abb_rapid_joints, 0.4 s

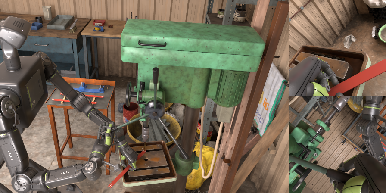R joints 16 21 -2 93 -58 74 -76, 473 -125 1083, 9 62 78, 13 77 -63, 0, tips 17 55 119, 25 59 126, 5 39 121, -12 44 120, -27 50 109. L joints 37 1 -49 52 29 -43 10, 550 -30 695, -6 -8 -99, -88 48 1, 7, tips 18 -31 106, 18 -62 108, 7 -43 67, -9 -40 60, -21 -40 54. Torso joints 446. Base. Camera 634 -1088 1864, -1 84 -54, 100 4 4
T_ROB_R: MoveAbsJ [16.1,21.2,-2.4,92.6,-57.7,74.0,-75.9], vmax, fine, tool0;
T_ROB_R: g_MoveTo 0.0;
T_ROB_R: Set_thumb [17.4,55.2,119.0];
T_ROB_R: Set_index [24.8,59.0,125.7];
T_ROB_R: Set_middle [4.6,39.3,120.7];
T_ROB_R: Set_ring [-11.5,44.4,119.5];
T_ROB_R: Set_little [-26.8,49.7,108.8];
T_ROB_L: MoveAbsJ [37.4,1.3,-49.4,52.3,28.6,-42.8,9.8], vmax, fine, tool0;
T_ROB_L: g_MoveTo 6.7;
T_ROB_L: Set_thumb [17.6,-30.9,106.5];
T_ROB_L: Set_index [18.2,-61.6,107.7];
T_ROB_L: Set_middle [6.6,-43.5,67.5];
T_ROB_L: Set_ring [-9.4,-40.0,59.6];
T_ROB_L: Set_little [-20.7,-40.2,54.2];
Set_torso [446.0];
Set_base [0.0,0.0,0.0];

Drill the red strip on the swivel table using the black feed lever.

T_ROB_R: MoveAbsJ [16.4,21.0,-2.2,90.1,-58.0,75.1,-78.6], vmax, fine, tool0;
T_ROB_R: Set_thumb [21.3,76.3,105.9];
T_ROB_R: Set_index [19.6,36.0,115.2];
T_ROB_R: Set_middle [5.1,40.0,120.8];
T_ROB_R: Set_ring [-11.5,43.7,118.8];
T_ROB_R: Set_little [-27.5,49.7,108.7];
T_ROB_L: MoveAbsJ [37.6,1.0,-49.4,51.6,28.7,-42.5,9.6], vmax, fine, tool0;
T_ROB_L: g_MoveTo 0.0;
T_ROB_L: Set_thumb [17.8,-35.2,104.2];
T_ROB_L: Set_index [19.3,-55.1,105.0];
T_ROB_L: Set_middle [6.6,-43.5,64.0];
T_ROB_L: Set_ring [-9.9,-40.5,57.4];
T_ROB_L: Set_little [-20.7,-40.2,52.3];
Set_base [0.1,-0.1,0.0];
